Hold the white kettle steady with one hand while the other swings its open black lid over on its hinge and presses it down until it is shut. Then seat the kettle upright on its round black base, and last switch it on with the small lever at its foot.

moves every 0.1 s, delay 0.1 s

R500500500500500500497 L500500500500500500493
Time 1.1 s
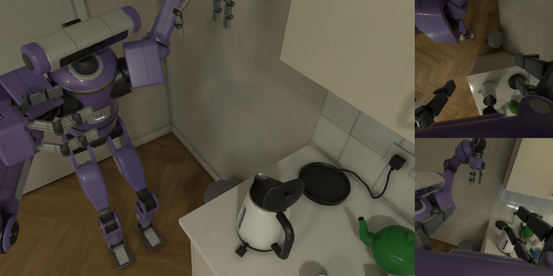C544 R434602378572507569569501428129e370678347 L497604467500600499582500557128e483584539

R505502498 L503499495499497501500e504500497
R513505496500501500492 L507497488496492502483e511501493
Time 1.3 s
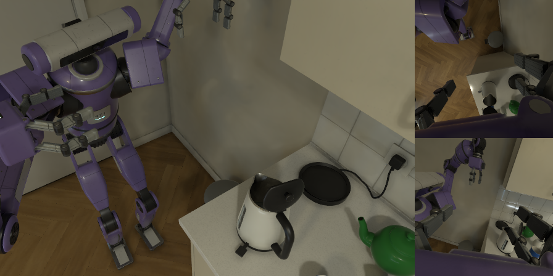C544 R435602378572507569569501428129e370679347 L497604467500600499582501558128e483584539

R521509493500502500500 L512497480493487504500e517504491
R526511491499503500490 L516496475491482505473e521505489
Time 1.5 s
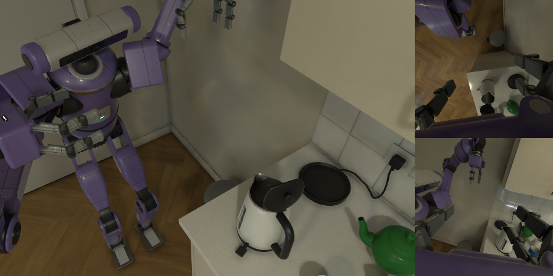C544 R438603376573507568569501427121e371679348 L499603463498600495577505564126e485585537

R530512490499503500500 L517495473491480506500e522507489
R532513490499504501493 L515494473490479507487e518506491
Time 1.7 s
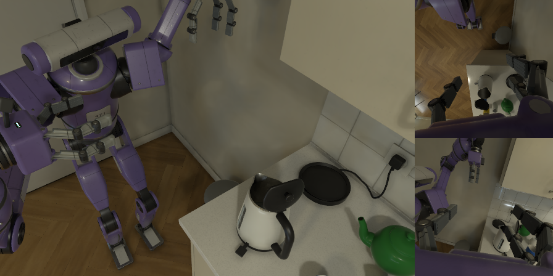C544 R446607374574508567567501426115e375681348 L503601456494599486563514576101e492586533

R533515489499504501500 L515495474489479506500e515507494
R533514489499504500494 L514495475489479506489e513507496
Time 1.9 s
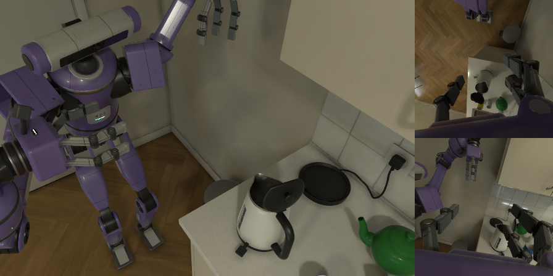C544 R454610371576509564565501424109e377682349 L507600450492597477549524584092e495587532

R534514489499504500500 L514495476490479506500e509505497
R534514489499504500493 L514495476490479506490e510507498
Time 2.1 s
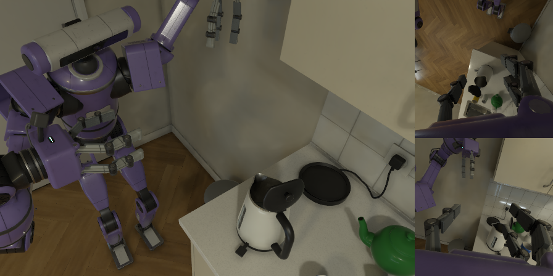C544 R459612369577509563563500422104e379682349 L509599446492595471537530588084e497588531

R534514488499504500500 L513495477489479506500e509508500
R534515488499504500493 L514496478489479506490e507507502
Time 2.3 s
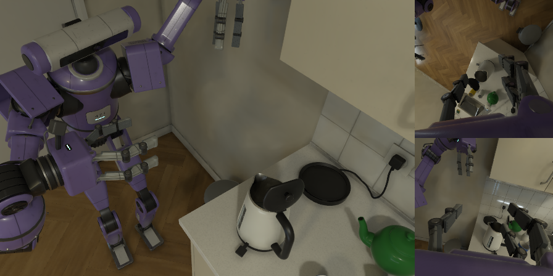C544 R469616366579510560561499420097e384683350 L513598439493591460516540590076e499590530

R533514489499504500500 L513495479489479506500e505505502
R533514489500504500494 L513495478489478506491e504504502
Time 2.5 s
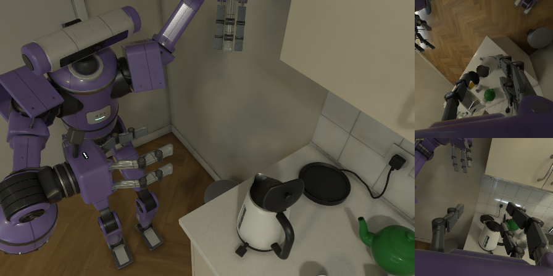C544 R476619364581510558559499419091e387684351 L516597434496588452500548588067e500591531

R533514489500504501500 L513495479490478506500e503504502
R534514489499504501494 L513496479490479506491e502503501
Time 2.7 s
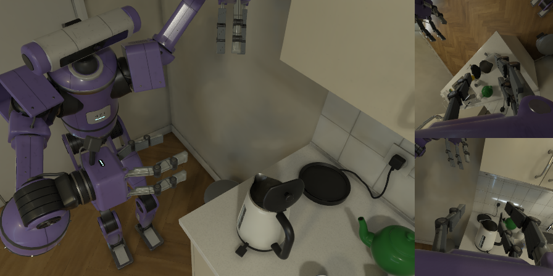C544 R484623361582511556556499417086e390684352 L519596429501584445482554582060e501591531

R534514489499504500500 L512496479489479506500e502502501
R534514489499505500493 L513495479489479506490e504503500
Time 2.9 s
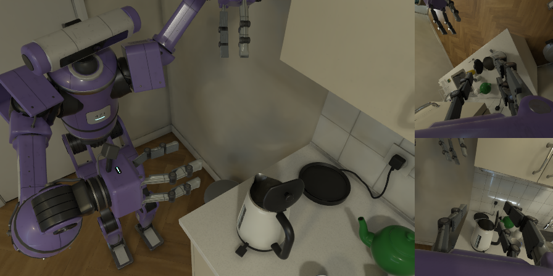C544 R492626359583511554554499416081e394684353 L522595424506579439467559574052e501592531

R533514488499505500500 L513495479490479506500e502500498
R533514488499504500494 L514495479490479506490e498496497
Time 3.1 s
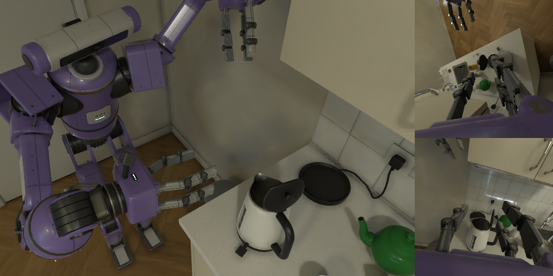C544 R499629356585512551551498414074e397684354 L525594420513575435452562562043e502592530

R533514489499504500500 L514495478490479505500e499496495
R534514489499504500494 L514496478490478505489e501497492
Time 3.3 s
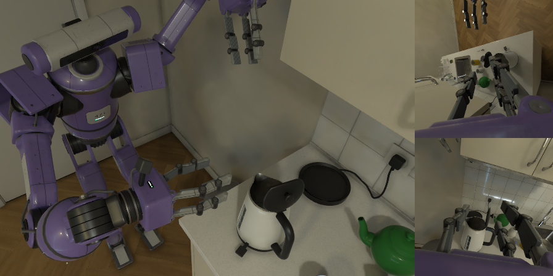C544 R507632354586512549549497413069e401683355 L528593415521571432441564549035e501590529

R534514488499504500500 L514495477489478506500e501496489
R534513488499504500493 L515494476489479506488e500494486
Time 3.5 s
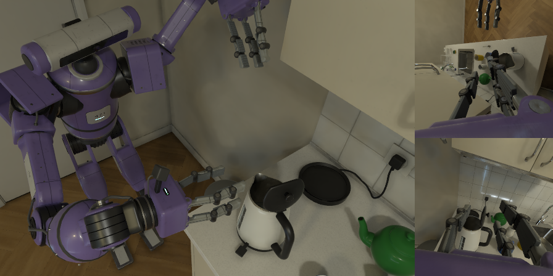C544 R513635352587513547548497412064e403682356 L530592411527568431433564537026e501590528

R533514489499504501500 L516494476490479506500e499491483
R533513489500505500495 L516494475490479506490e497489480
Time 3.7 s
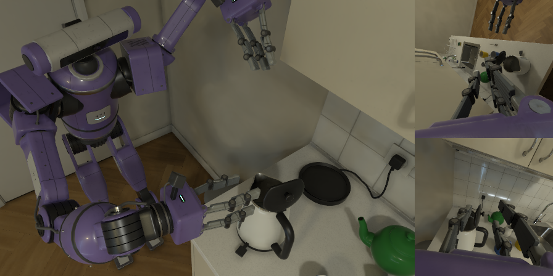C544 R522639349589514544545496411057e410680358 L535591404537563432423562516016e501587522

R530512489500505500500 L516494474489479505500e496488477
R527512490 L516495474490480505491e497489474
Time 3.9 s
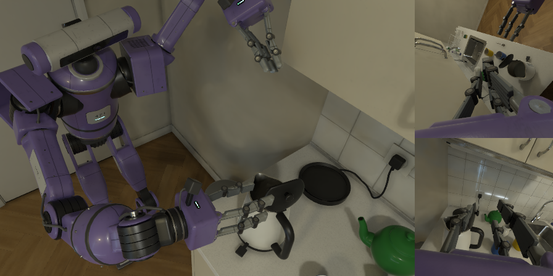C544 R529642346590514541542496409053e414678360 L538589398545559434419559498007e500584517

R522508492499503500500 L514495477492484504500e498491475
R519507494499503500500 L512497482494487503500e499495478
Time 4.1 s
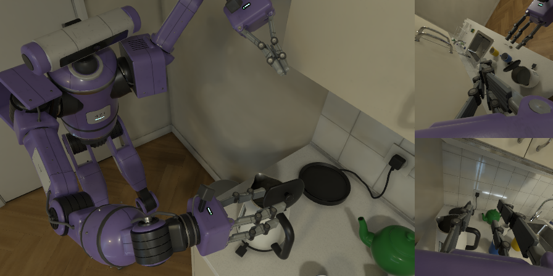C544 R534644345591514540541496409053e417676361 L541588393551557436418556484000e499582511

R512505496 L507498490496492502500e500498486
R505501498500501500497 L503499496498497501500
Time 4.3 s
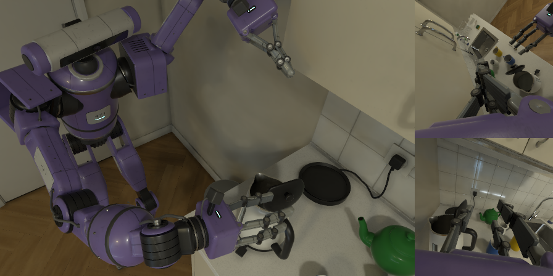C544 R537645344591514539540495408053e418675362 L543588391555557438419554477000e499582509

L500499500
R499499500
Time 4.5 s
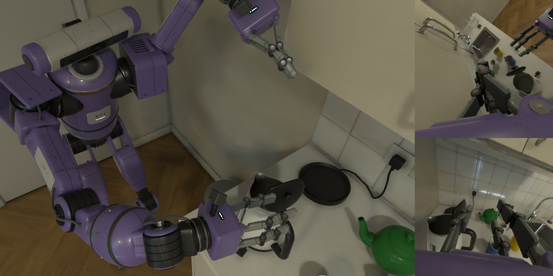C544 R538645343591514539540495408052e419675362 L543588390555556438419553476000e499581507

hold
hold
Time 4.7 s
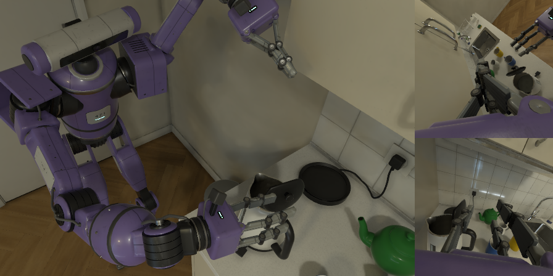C544 R537645343591514538539495408050e419675362 L543587390555556438419553476000e499581507

hold
R500503500 L500502500
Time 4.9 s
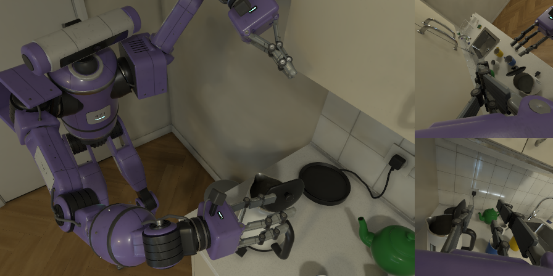C544 R537645343591514538539495408050e419675362 L543588390555556438419553476000e499581507

R500508500e496505496 L501507499e499504499
R501515499e494511492 L502514498e498510498
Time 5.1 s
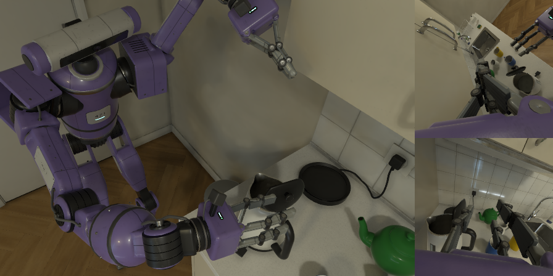C544 R537646343591514538539495408050e418676361 L543589390555556438419553476000e499582507

R500521498501500501500e494518491 L501520498501500500500e499517498
R500522499e495522491 L500522499e501520499
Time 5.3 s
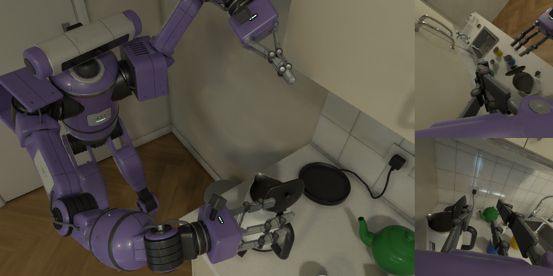C544 R538651343591514538539496408050e418677360 L544592390555556438419553476000e499584507

R500524501e494523492 L500525500e501521501
R500523501e495523493 L500524501e501521501
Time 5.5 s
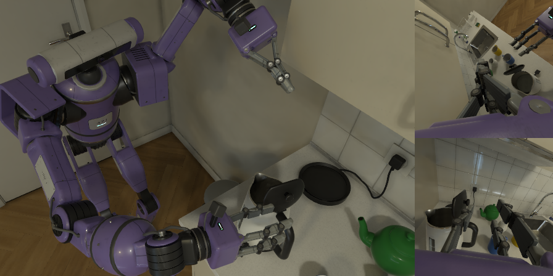C544 R538657343591515538539496408050e416685358 L544600389555557439419553476000e499591507

R500520501e497522494 L500520500e502521500
R500519500e497520494 L500519500e502520499
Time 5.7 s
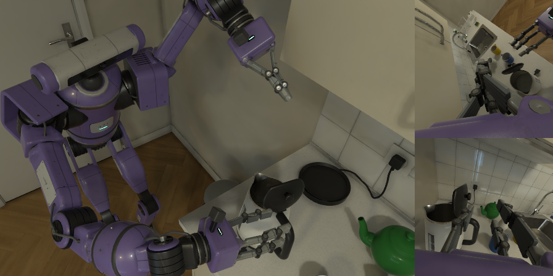C544 R538662343591515538539496408050e415690356 L544604390555556438419553476000e500595507

R500518499e497520495 L500519500e501520500
R500519500e498521495 L500520500e501520500
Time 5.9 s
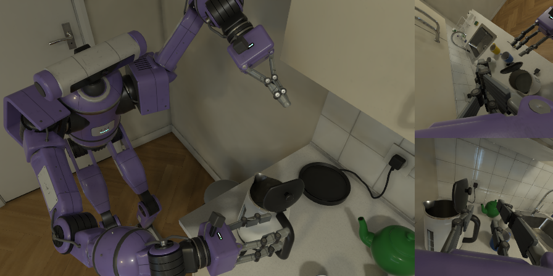C544 R538665343591514538539496408050e415692356 L544608389555556438419553476000e500598507

R500520500e497521495 L500520500e502520500
R500520500e497520495 L500520500e502520500
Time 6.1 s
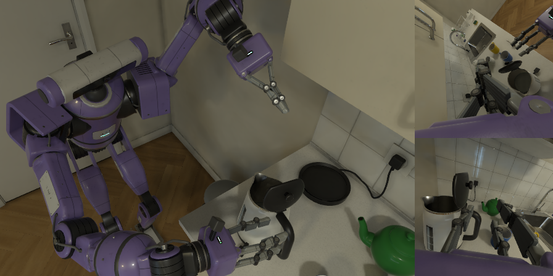C544 R538671343591515538539496408050e414699354 L544613390555556438419553476000e501605507

R500519500e497520495 L500519500e502520500
R500520500e497521495 L500520500e502520501
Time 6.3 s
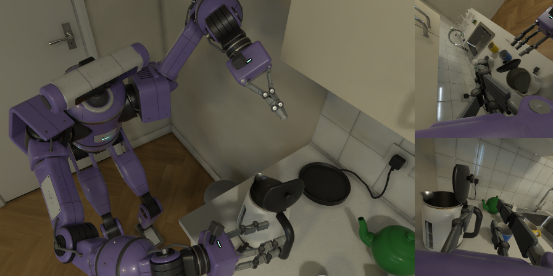C544 R538676343591514538539496408050e413704353 L544618390555556438419553476000e501609507

R499519500e498521495 L500520501e502520501
R500520500e497521495 L499520500e502520501
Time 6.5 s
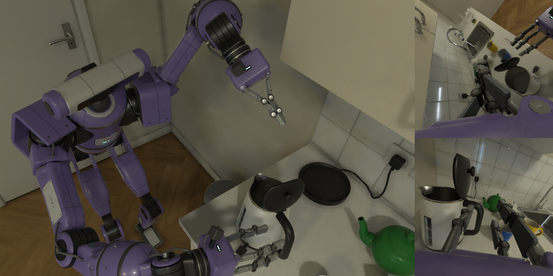C544 R538679343591514538539496408050e413706352 L544621390555556438419553476000e501611507

R500520500e497520495 L499519500e502520500
R500519500e497519494 L500518501e501520501
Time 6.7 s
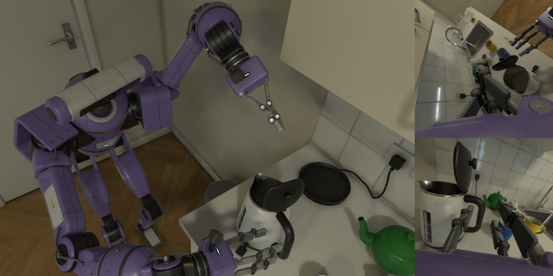C544 R538684343591514538539496408050e413711351 L544626390555556438419553476000e502616508

R500516500e497518494 L500517501e501520501
R500512501499500499500e498516493 L499513501e500519499
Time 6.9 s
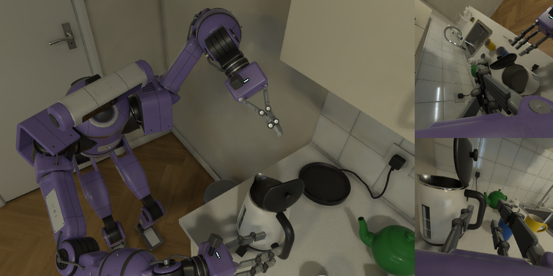C544 R538688343591514538539496408050e412717349 L544631390555556438419553476000e502623508

R499507501e498510494 L499508501499500500500e499513500
Re498503497
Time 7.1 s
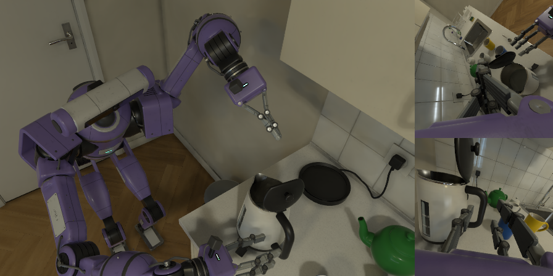C544 R538690343591514538539495408050e411720348 L543633390555556438419553476000e502626508

hold
R500500500
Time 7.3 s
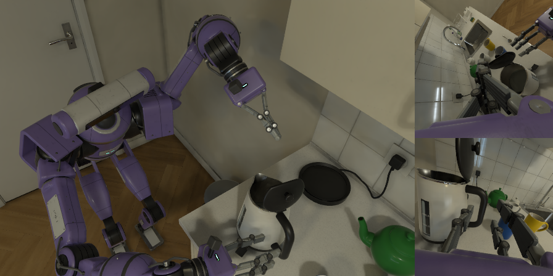C544 R537690343591514538539495408050e411719347 L543632390555556438419553476000e502626508

hold
hold
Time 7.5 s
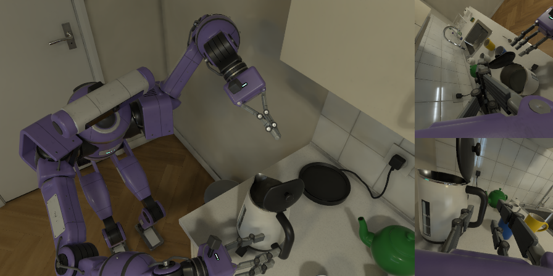C544 R537690343591514538539495408050e411719347 L543632390555556438419553476000e502626508

R500501500 L500500500
hold
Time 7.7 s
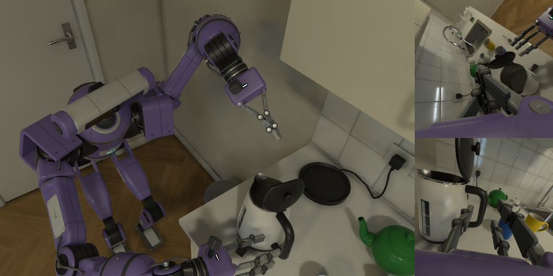C544 R537690343591514538539495408050e411719347 L543632390555556438419553476000e502626508

hold
R500501500
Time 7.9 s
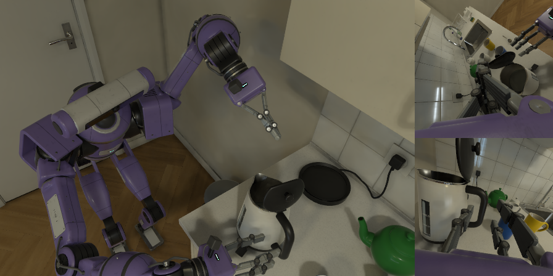C544 R537690343591514538539495408050e411719347 L543632390555556438419553476000e502626508

hold
hold
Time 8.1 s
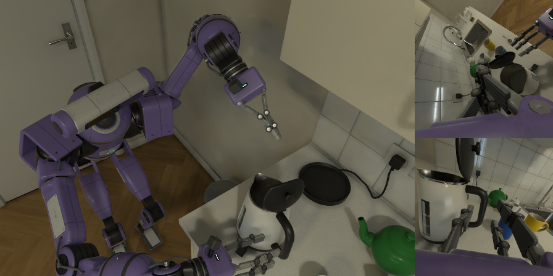C544 R537690343591514538539495408050e411719347 L543632390555556438419553476000e502626508

hold
hold
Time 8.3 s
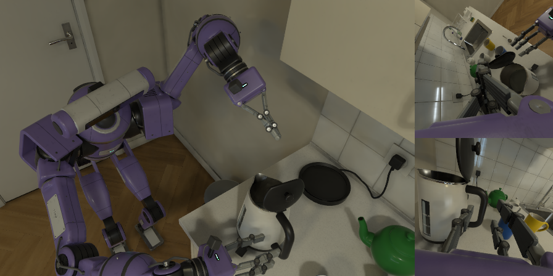C544 R537690343591514538539495408050e411719347 L543632390555556438419553476000e502626508

hold
hold
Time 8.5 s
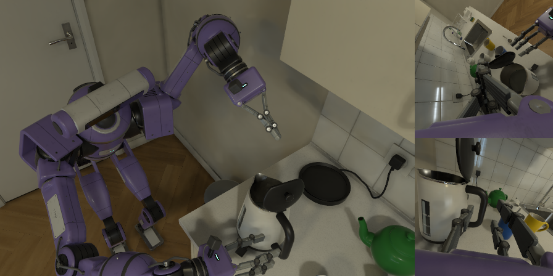C544 R537690343591514538539495408050e411719347 L543632390555556438419553476000e502626508

hold
hold
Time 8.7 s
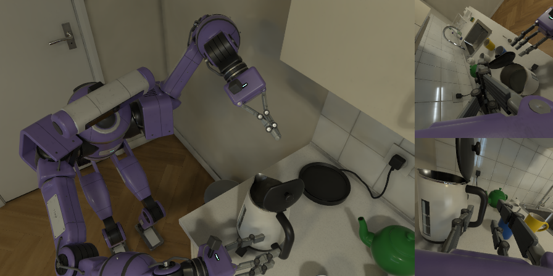C544 R537690343591514538539495408050e411719347 L543632390555556438419553476000e502626508

hold
hold
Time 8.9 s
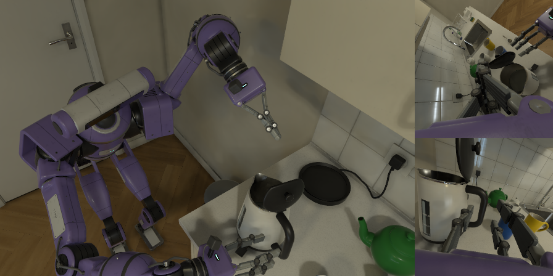C544 R537690343591514538539495408050e411719347 L543632390555556438419553476000e502626508

hold
hold
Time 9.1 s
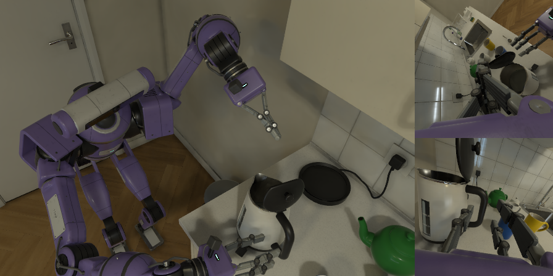C544 R537690343591514538539495408050e411719347 L543632390555556438419553476000e502626508

hold
hold
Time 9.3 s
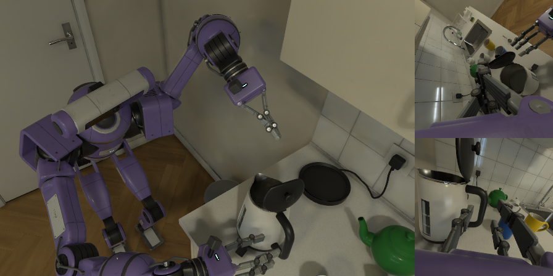C544 R537690343591514538539495408050e411719347 L543632390555556438419553476000e502626508

hold
hold
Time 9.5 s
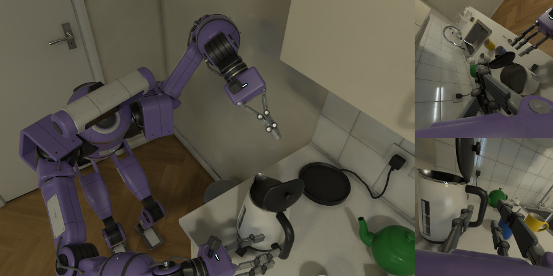C544 R537690343591514538539495408050e411719347 L543632390555556438419553476000e502626508

hold
R508502504 L504501489e503500489
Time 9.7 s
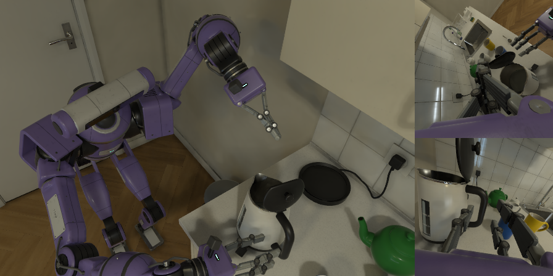C544 R537690343591514538539495408050e411719347 L543632390555556438419553476000e502626508

R518505508 L509502477e507500477
R527507511 L514504466501500500500e511501466
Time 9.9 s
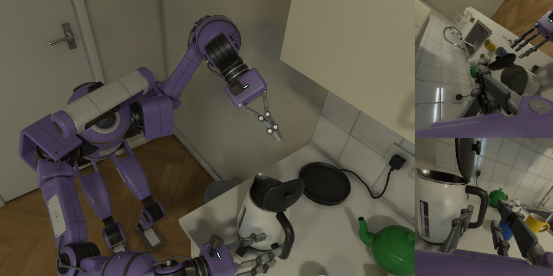C544 R541691345591514538539495408050e414719349 L545633385555556438419553476000e503626503

R530507512 L516504459e513503459
R530506513500500501500 L517504456e512506456
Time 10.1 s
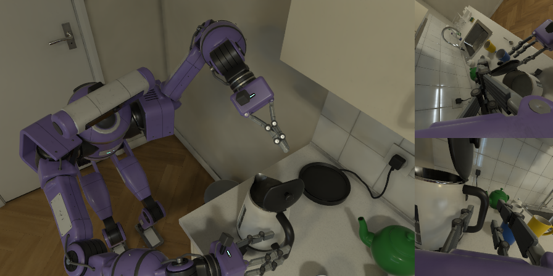C544 R548692348591514539539495408050e419718351 L549634376555557439419553476000e506626493

R527505512500500501491 L516504456e515513455
R521504509 L514507462e518519460
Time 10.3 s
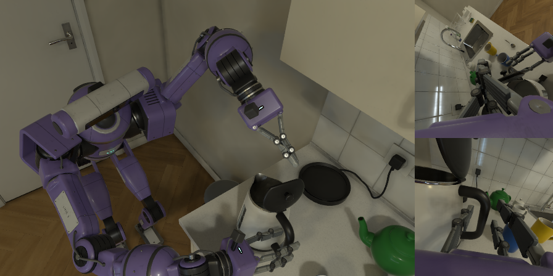C544 R553693350591515539540496408050e422717353 L551634369555557439419553477000e507627488

R515503506 L512510468e520524465
R509500504 L510513475e519525473
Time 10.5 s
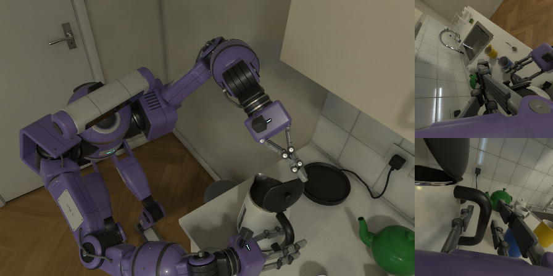C544 R558694352591515539540496408044e428715356 L555637359555557439419553477000e513634475

R504499502500501500460 L507521484e514518488
R500500500500501500460 L504525492e509510500
